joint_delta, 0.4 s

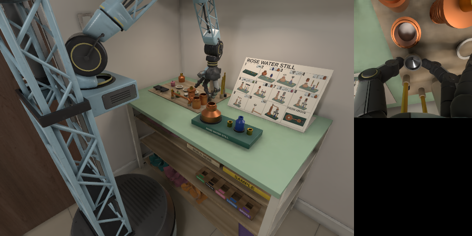R joints 22 49 16 104 -20 30 -65, 709 -105 807, 1 4 -100, 34 94 4, 36, tips 0 -32 176, 30 122 159, 0 28 178, -30 118 163. Torso joints 520. Base. Camera -205 -707 1285, 60 61 -52, 68 -73 -5

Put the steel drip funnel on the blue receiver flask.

R502494503501502505499484t500507498i500487510m500488497r500490507 B500500500
